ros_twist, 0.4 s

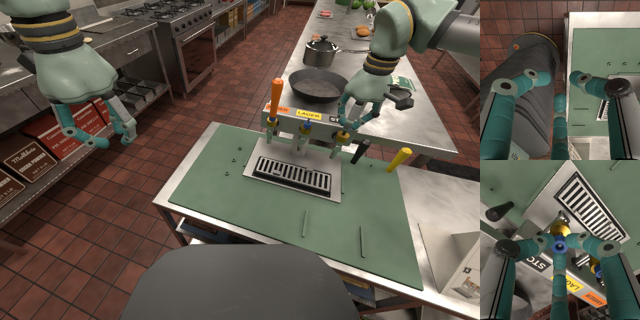R 534 -299 1048, 0 0 -100, 10 100 0, 16, tips 0 -16 146, 13 8 146, -14 7 146. L 375 229 1146, 0 0 -100, 98 17 0, 28, tips 0 22 147, 19 -11 146, -19 -11 146. Base. Head 0 48. Camera 105 0 1381, 67 0 -75, 0 -100 0

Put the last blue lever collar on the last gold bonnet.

right_twist: {linear: {x: 0.001, y: 0.002, z: -0.024}, angular: {x: 0.00, y: 0.00, z: 0.00}}
right_gripper: {position: 0.001}
right_thumb: {thumb_x: 0.000, thumb_y: 0.000, thumb_z: 0.000}
right_index: {index_x: 0.000, index_y: 0.000, index_z: 0.000}
right_middle: {middle_x: 0.000, middle_y: 0.000, middle_z: 0.000}
left_twist: {linear: {x: 0.000, y: 0.000, z: 0.000}, angular: {x: 0.00, y: 0.00, z: 0.00}}
left_gripper: {position: 0.027}
left_thumb: {thumb_x: 0.000, thumb_y: 0.000, thumb_z: 0.000}
left_index: {index_x: 0.000, index_y: 0.000, index_z: 0.000}
left_middle: {middle_x: 0.000, middle_y: 0.000, middle_z: 0.000}
cmd_vel: {linear: {x: 0.000, y: 0.000}, angular: {z: 0.000}}
head: {pan: 0.00, tilt: 0.00}
